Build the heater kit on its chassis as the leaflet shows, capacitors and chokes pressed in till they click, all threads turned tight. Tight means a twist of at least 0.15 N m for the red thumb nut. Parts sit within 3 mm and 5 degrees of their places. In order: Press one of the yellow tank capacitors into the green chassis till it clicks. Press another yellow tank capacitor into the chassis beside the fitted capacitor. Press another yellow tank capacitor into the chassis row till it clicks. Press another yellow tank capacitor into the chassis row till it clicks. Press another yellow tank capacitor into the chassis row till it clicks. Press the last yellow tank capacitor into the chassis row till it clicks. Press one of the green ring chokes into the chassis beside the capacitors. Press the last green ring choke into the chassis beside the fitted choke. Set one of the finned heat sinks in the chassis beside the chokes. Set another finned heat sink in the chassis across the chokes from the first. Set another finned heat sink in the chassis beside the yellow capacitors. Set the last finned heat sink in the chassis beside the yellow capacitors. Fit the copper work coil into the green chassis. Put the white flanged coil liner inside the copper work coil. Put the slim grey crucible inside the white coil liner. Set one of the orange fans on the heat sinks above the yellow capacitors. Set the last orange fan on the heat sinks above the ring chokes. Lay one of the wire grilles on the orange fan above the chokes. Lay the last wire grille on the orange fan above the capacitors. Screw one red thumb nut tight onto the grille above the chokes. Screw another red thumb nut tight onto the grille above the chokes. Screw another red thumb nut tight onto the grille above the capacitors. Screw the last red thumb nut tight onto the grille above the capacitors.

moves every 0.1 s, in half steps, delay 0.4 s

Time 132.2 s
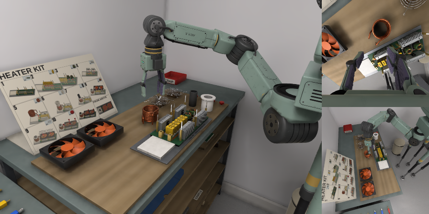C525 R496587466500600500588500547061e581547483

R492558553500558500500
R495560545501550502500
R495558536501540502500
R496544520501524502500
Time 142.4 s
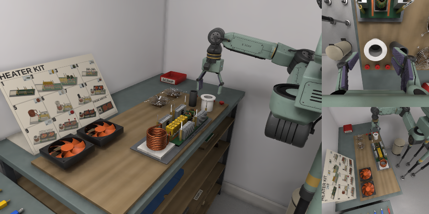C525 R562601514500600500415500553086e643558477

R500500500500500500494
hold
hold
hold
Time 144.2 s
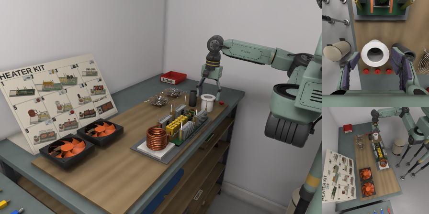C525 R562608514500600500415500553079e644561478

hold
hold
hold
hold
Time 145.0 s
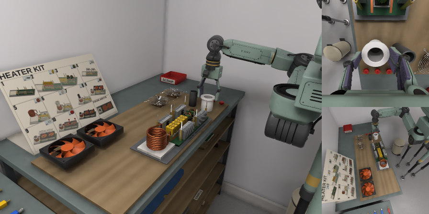C525 R562608514500600500415500553070e644561478

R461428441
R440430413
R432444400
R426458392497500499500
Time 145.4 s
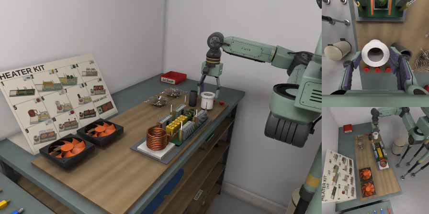C525 R560602512499600500415499553070e642558478

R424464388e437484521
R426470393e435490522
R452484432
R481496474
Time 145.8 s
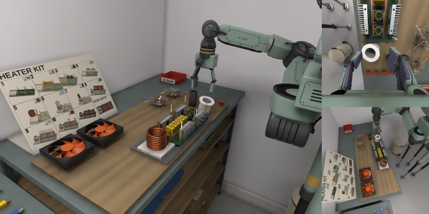C525 R547589492500600501415500553062e634548478

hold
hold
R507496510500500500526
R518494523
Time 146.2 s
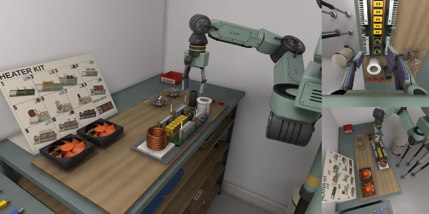C525 R537585478500600501415500553060e625546481

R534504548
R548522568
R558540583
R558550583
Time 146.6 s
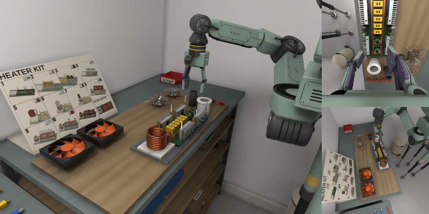C525 R539585480500600500415500553064e626547480

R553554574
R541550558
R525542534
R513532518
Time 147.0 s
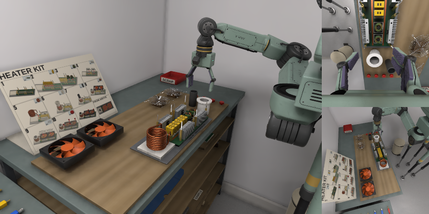C525 R549592495500600500415500553086e635555480

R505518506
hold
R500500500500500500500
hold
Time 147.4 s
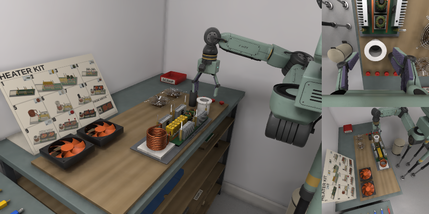C525 R555601504500600500415500553086e640561480

R500502500
R500514500
R500526500
R498532501
R498532501
R500520500
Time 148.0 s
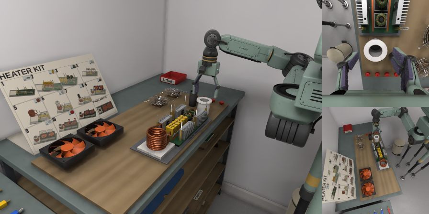C525 R556602504500600500415500553086e640562480

hold
hold
R500500500
R500500500500500500474
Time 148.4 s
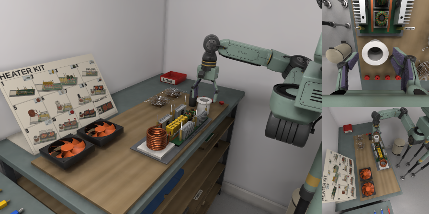C525 R555608504500600500415500553086e641565481

hold
hold
hold
hold
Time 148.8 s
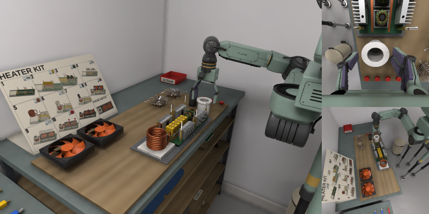C525 R556608504500600500415500553085e641565481

hold
hold
hold
hold
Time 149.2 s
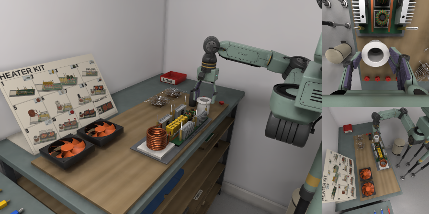C525 R556608504500600500415500553070e641565481

hold
R500484500
R497464499
R493442490
